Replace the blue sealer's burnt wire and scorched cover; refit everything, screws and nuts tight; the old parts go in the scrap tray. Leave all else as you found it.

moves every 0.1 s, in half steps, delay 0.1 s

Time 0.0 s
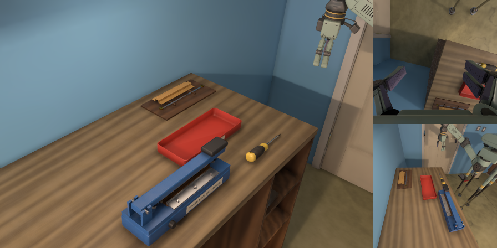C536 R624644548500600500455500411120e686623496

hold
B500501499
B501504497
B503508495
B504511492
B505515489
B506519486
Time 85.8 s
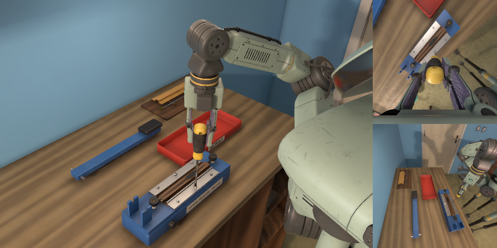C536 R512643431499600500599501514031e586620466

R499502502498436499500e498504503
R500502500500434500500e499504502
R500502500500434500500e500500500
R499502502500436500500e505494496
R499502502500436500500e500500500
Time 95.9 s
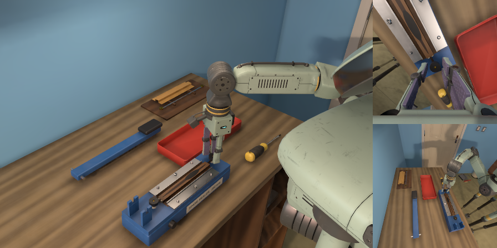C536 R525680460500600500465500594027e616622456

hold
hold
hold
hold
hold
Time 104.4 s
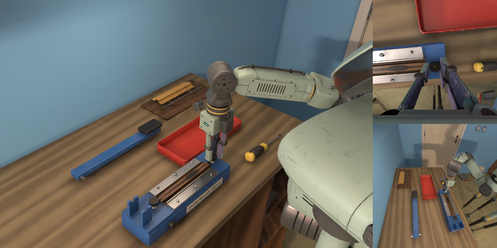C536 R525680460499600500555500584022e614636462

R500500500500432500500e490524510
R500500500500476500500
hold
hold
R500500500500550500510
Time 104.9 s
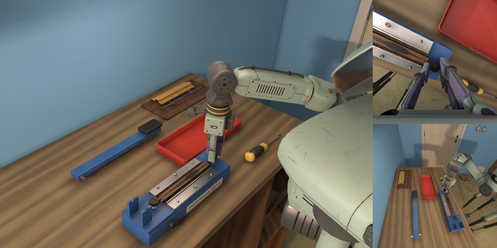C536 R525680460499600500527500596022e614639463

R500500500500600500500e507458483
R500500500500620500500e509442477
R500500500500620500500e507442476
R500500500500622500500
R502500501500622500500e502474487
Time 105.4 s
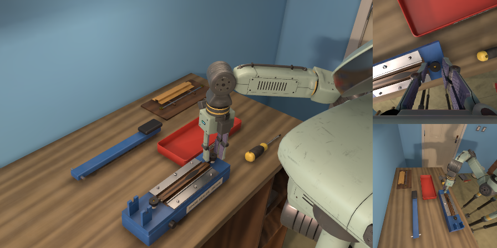C536 R525680460500600501596500527032e615626458

R502500501500622500500e500502500
R500500500499620502500e501500498
R498500499499620502500e500502500
R500500500500620500500e499508504
R500500500500620500500e499502502
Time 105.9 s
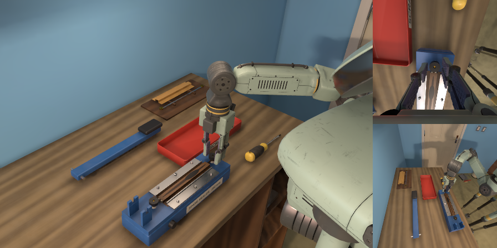C536 R525680460500600500566500425032e615626458

R500500500500620500500e499502502
R500500500500620500500e500492497
R500500500500620500500e498496499
R500500500500620500500e498506503
R500500500500620500500e500500500
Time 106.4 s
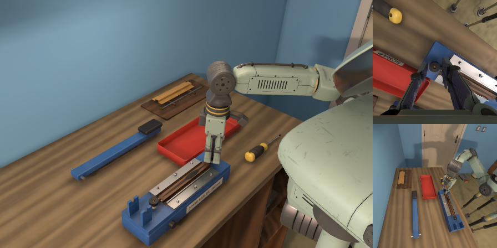C536 R525680460500600500460500408032e615626458

R500500500500620500500e500500500
R500500500500620500500e501496498
R500500500500618500500e501496498
R502500501500622500500e500506503
R500500500499622502500e501502498
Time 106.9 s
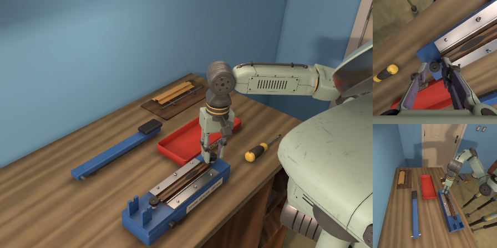C536 R525680460500600500400500495032e615626458

R500500500499620502500e501500498
R500500500500618500500e500508503
R500500500500602500487e499504502
R500500500500520500500
R500500500500432500500
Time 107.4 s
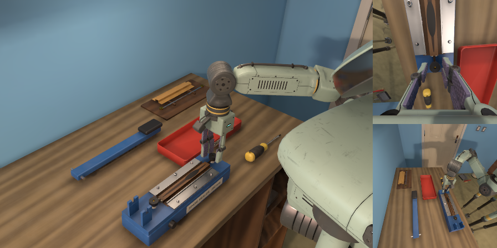C536 R525680460500600500428500570028e616627458

R500500500500388500500
R500500500500378500500e492542519
R500500500500382500500e495514507
R500500500500378500500e498496499
R500500500500378500500e500500500
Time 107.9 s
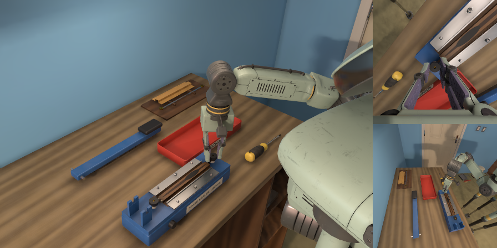C536 R525680460500600500405500470022e614635462

R500500500500378500500e498496499
R500500500500378500500e499502502
R500500500500378500500e500498500
R498500499500380500500e498494499
R498500499500378500500e500498500
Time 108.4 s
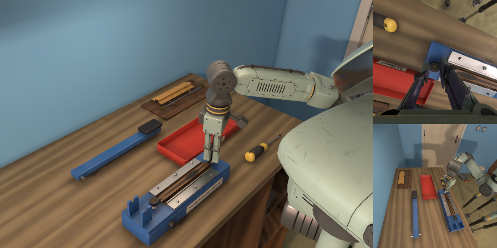C536 R525680460500600500486500401022e614635462

R498500499500380500500e498506503
R500500500500380500500e498508503
R498500499500378500500e501496498
R498500499500378500500e499502502
R498500499500378500500e500498500
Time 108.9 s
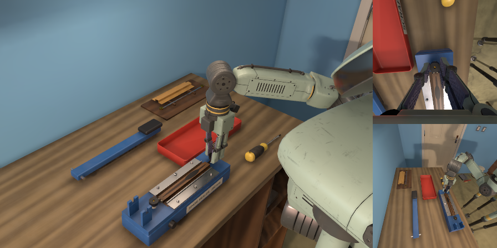C536 R525680460500600500583500444022e614635462

R498500499500378500500e503500500
R500500497500378500500e501498498
R500500497500380500500e504498498
R500500497500380500500e502504501
R501500498500380500500e501498498
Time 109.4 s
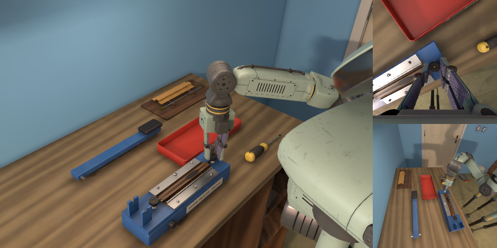C536 R525680460500600501586500551022e614635462

R501500498500378500500e500510503
R501500498500386500500e495530511
R500500497498428499500
R500500497498474499500
hold
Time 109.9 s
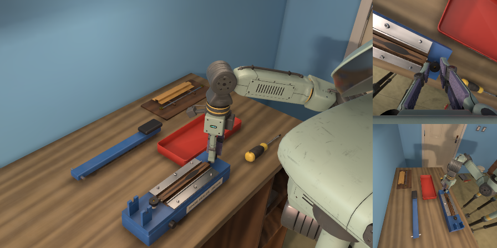C536 R525680460500600500527500596022e613639463

hold
R500500500500500500500
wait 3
R500500500500552500510e506478492
R501500498500602500509e510456483
R501500498500620500500e511448478
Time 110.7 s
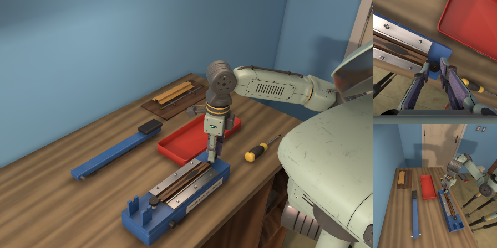C536 R525680460500600500549500587025e614635462

R500500500499620502500e507446476
R499500502499620502500
R500500500500620500500e503476490
R500500500500618500500e500494497
R500500500500622500500e500494497
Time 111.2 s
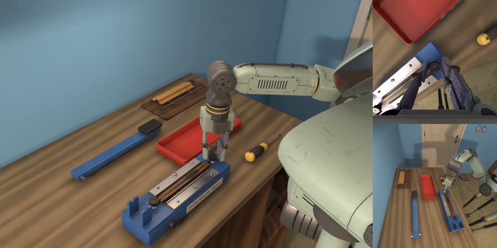C536 R525680460500600500600500494031e615626458

R500500500500620500500e500500500
R500500500500620500500e500502500
R500500500500622500500e499504502
R500500500500622500500e499502502
R500500500500622500500e500498500
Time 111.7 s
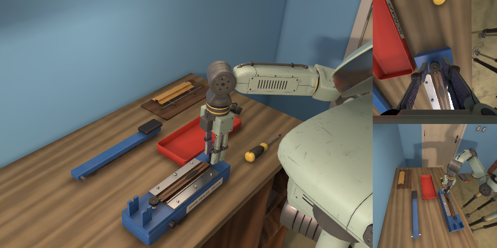C536 R525680460500600500537500407031e615626458

R500500500500620500500e499502502
R500500500500620500500e499504502
R500500500500618500500e500496497
R500500500500620500500e501498498
R500500500500620500500e500500500
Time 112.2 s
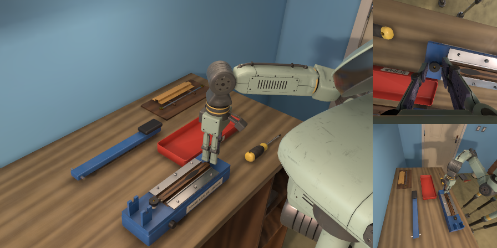C536 R525680460500600500432500427031e615625457

R500500500500618500500e499502502
R500500500500618500500e500506503
R500500500500618500500e502494497
R500500500500622500500e501498498
R500500500500620500500e502494497
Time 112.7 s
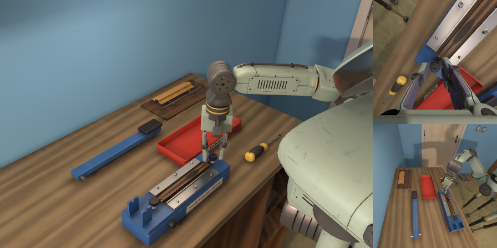C536 R525680460500600500404500529031e615625457

R500500500499602502488e502506501
R500500500500522500500
R500500500500430500500
R500500500500388500500
R500500500500378500500e494536515
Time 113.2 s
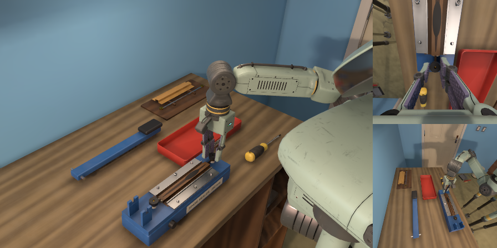C536 R526680460500600500412500547023e615633461

R498500499500376500500e494516508
R498500499500378500500e500498500
R498500499500380500500e499502502
R498500499500380500500e500498500
R498500499500378500500e501496498
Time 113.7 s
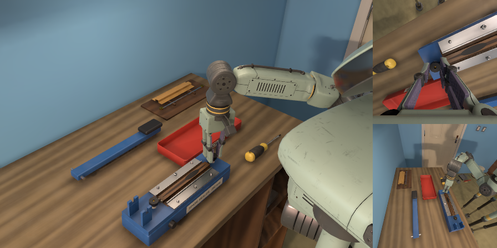C536 R526680460500600500420500440022e614635462

R498500499500380500500e500500500
R498500499498380499500e498504503
R498500499498378499500e498504503
R500500497500380500500e501496498
R500500497500380500500e499504502
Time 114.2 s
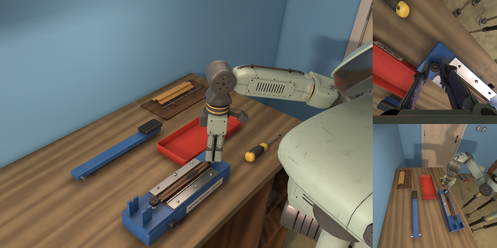C536 R525680460501600500519500402022e614635462

R500500497500378500500e501498498
R500500497498380499500e501496498
R500500497498380499500e500498500
R500500497500376500500e501496498
R501500498500380500500e502506501
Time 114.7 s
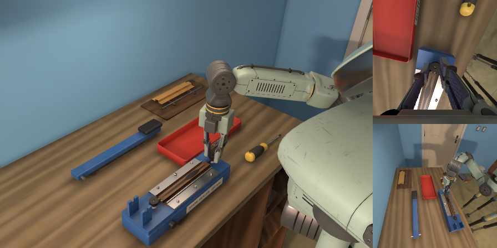C536 R525680460500600500597500476022e614635462

R501500498500382500500e500504500
R501500498498382499500e499504502
R501500498498380499500e501496498
R501500498500378500500e498510503
R500500500500386500500e495528511
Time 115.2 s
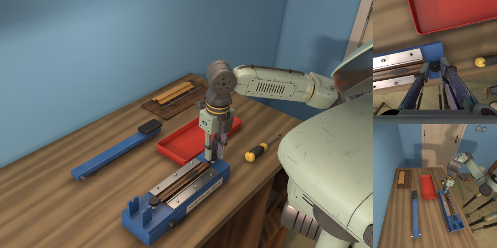C536 R525680460500600500565500576022e614636462

R500500500500428500500
R500500500500474500500
hold
hold
R500500500500548500509e506478492
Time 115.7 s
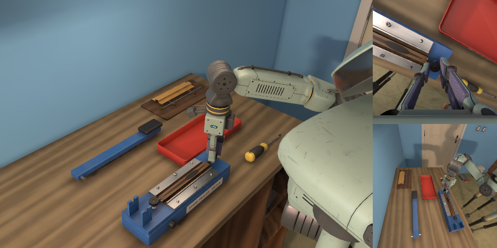C536 R525680460500600500526500596022e613640463

R500500500500596500500e510456483
R500500500500614500500
R500500500500616500500e509448477
R500500500500614500500
R500500500500614500500e504474488
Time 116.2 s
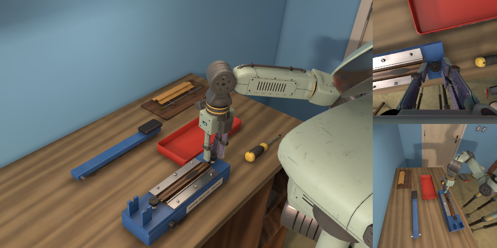C536 R525680460500600500591500541031e615627458

R500500500500616500500
R500500500500616500500e501496498
R500500500502616501500e500506503
R500500500502614501500e502502501
R500500500500614500500e499502502
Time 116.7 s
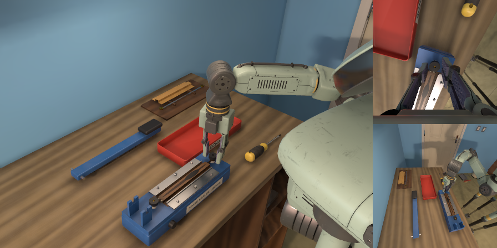C536 R525680460500600501580500440031e615625458

R500500500500616500500e499504502
R499500502500616500500e499504502
R500500500500614500500e500504503
R500500500500616500500e501496498
R500500500500614500500e502502501
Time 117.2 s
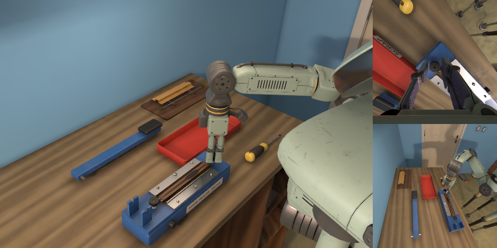C536 R525680460500600500486500401031e615626458

R500500500500616500500e501498498
R500500500500616500500e502502501
R500500500500614500500e503500500
R500500500500614500500e501498498
R500500500500614500500e502502501
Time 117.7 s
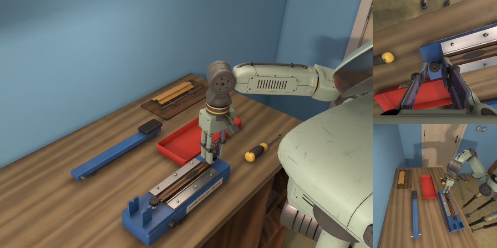C536 R525680460500600500406500465031e615626458

R500500500500614500500e502494497
R500500500500614500500e503502500
R500500500500616500500e501500498
R500500500500616500500e503500500
R500500500500606500500
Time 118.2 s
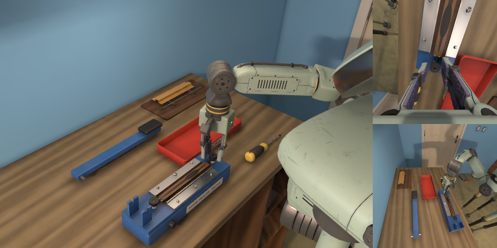C536 R525680460500600500425500566031e615625457

R500500500500568500500
hold
hold
hold
R500500500502500501488
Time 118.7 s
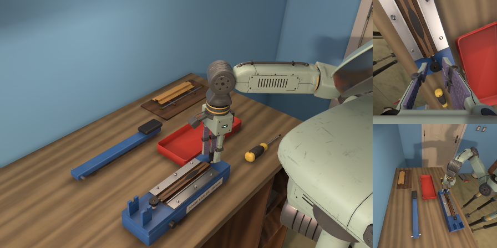C536 R525680460500600500457500590031e616623456

hold
R500500500500500500500
hold
hold
hold
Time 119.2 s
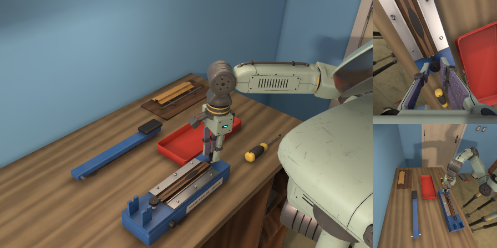C536 R525680460500600500457500590022e616623456

R500500500500474500500
R500500500500428500500
R498500499500396500500
R498500499500388500500e493552524
R498500499500384500500
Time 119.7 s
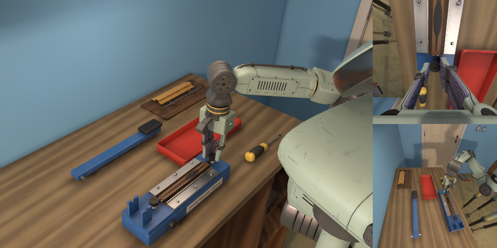C536 R526680460500600500411500545022e615632461

R498500499500384500500e496520509
R498500499497384500500e499502502
R498500499498384499500e501494498
R498500499500386500500e499504502
R498500499500386500500e500500500
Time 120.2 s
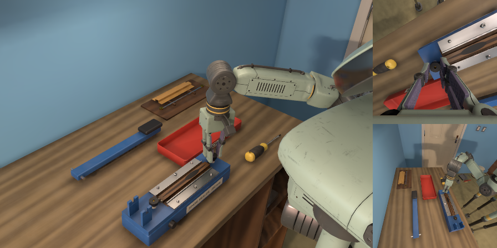C536 R526680460500600500418500443022e614635462

R498500499500384500500e501496498
R500500497500384500500e500500500
R500500497498384499500e500490497
R500500497498386499500e499502502
R500500497500386500500e500500500
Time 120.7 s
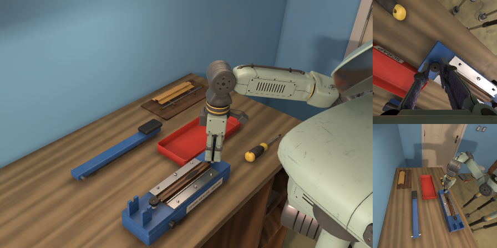C536 R525680460500600500511500401022e614635462

R500500497500386500500e499504502
R500500497500386500500e501496498
R500500497498386499500e498506503
R501500498500386500500e501498498
R501500498500384500500e502496497
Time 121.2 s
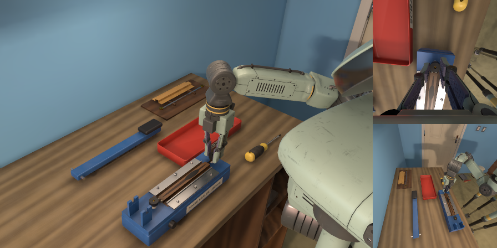C536 R525679460500600500592500462022e614635462

R501500498500384500500e501498498
R501500498498384499500e499504502
R501500498500386500500e497502500
R500498500500386500500e501496498
R500496500500388500500e499504502
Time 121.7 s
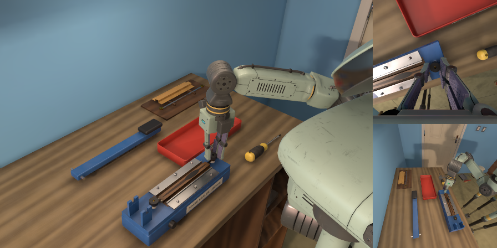C536 R525679460500600500577500564022e614635462

R500496500500388500500e493524510
R500498500500410500500
R500500500500454500500
R500500500
hold
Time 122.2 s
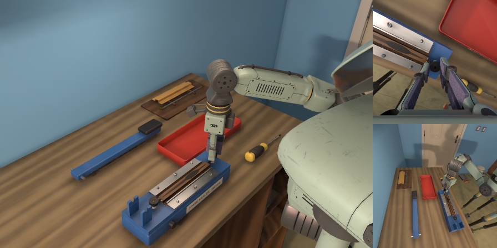C536 R525679460499600500526500597022e613640464

hold
R500484500
R498472499500506500500e495478497
R481478496500530500500e485460497
R463490493500558500500e473454500
R453496491500574500500e462452502
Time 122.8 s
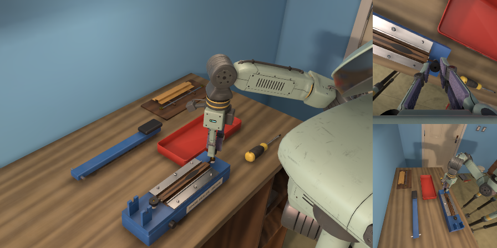C536 R523675459500600500541500591022e610633463

R451500489500584500500e458448500
R449500488500586500500e457450499
R447500489500586500500e450480511
R447500489502588501500e447488512
R448500490502588501500e445498515
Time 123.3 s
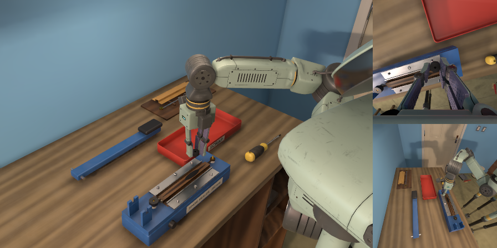C536 R509674456500600500593500536022e596624465

R448498490500586500500e447504516
R448500490499586502500e445506515
R448500490502586501500e446502510
R448500487502588501500e444504509
R448502487500586500500
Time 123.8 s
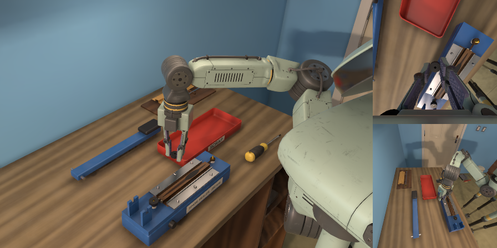C536 R494674453501600500590500456022e581624468

R448508490499584502500e450502504
R451530489502582501500e451512507
R457556491502574501500e459514505
R472574495500546500500e475518507
R490578497499518502500e493528510
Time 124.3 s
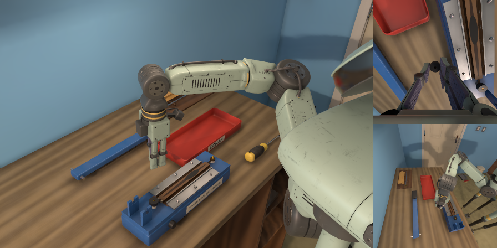C536 R482683451501600501539500408022e569627470

R500564500
R502544501
R500532500
R501528498
R500516500
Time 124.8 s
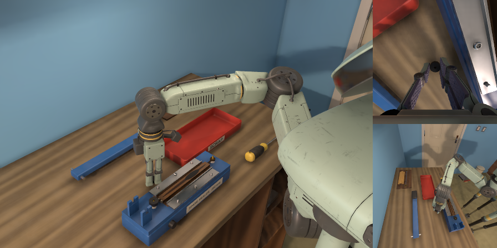C536 R481697450500600500536500407022e569633472

R500506500
hold
hold
R500500500500500500513
hold
hold
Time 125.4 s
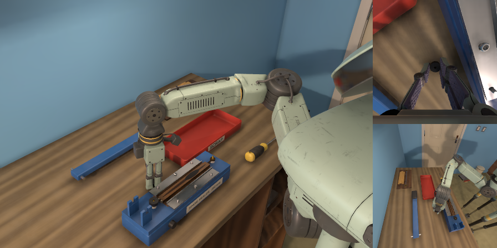C536 R481698450500600500536500407025e569633472

hold
hold
hold
R500482500
R500450500e503472492
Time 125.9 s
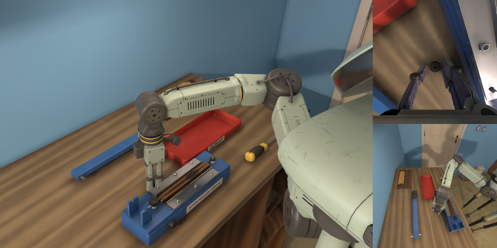C536 R481697450500600500536500407035e569633472

R500424500e502458487
R500410500e502462487
R502414494500512500497e495474489
R503422482500534500500e495474489
R502442470500558500500e490484493
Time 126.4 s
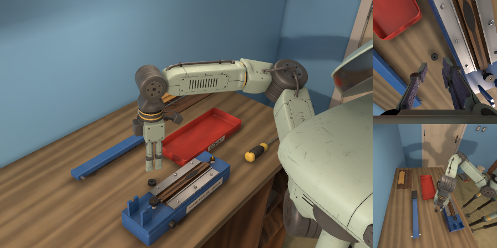C536 R481675449500600500525500403033e569624468

R503472458498578499500e487496498
R504496454498588499500e487502501
R505500452500594500500e488500499
R506500450500594500500e490496497
R506500450498596499500e486502500
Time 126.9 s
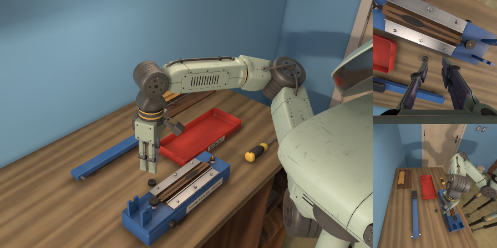C536 R483671436500600500447500415032e567622468

R505500452498594499500e485496497
R505502452500594500500e484502498
R505500452500594500500e481502499
R505500452500594500500e482498497
R503500451499594502500e480500498
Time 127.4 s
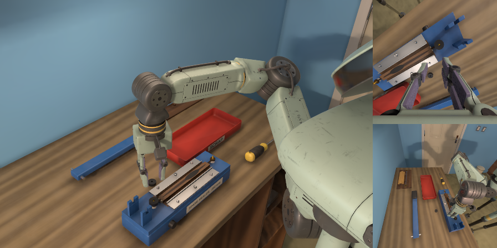C536 R484671423500600500401500486032e562622467

R503500451499594502500e483490493
R504508461498578499500
R504520474498554499500e492492494
R502520487500528500500e494510505
R501512496499512502500
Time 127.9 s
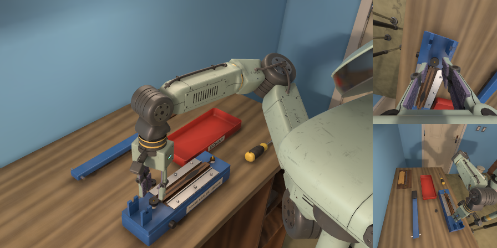C536 R485674414500600500411500545032e559620466

hold
hold
R500500500
R500506500500502500500
R500516500501506498500
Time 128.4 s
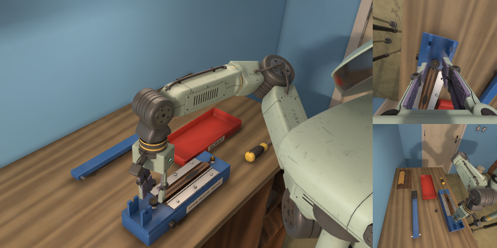C536 R485675414499600500412500547032e559621466

R500522500501508498500
R500524500500508500500
R500518500499506502500
R500510500
hold
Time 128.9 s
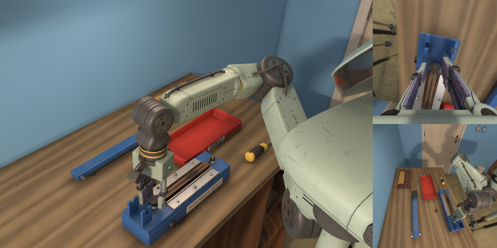C536 R485680414500600500415500552032e559622467

hold
R500498500500500500467
hold
R500500500
hold
hold
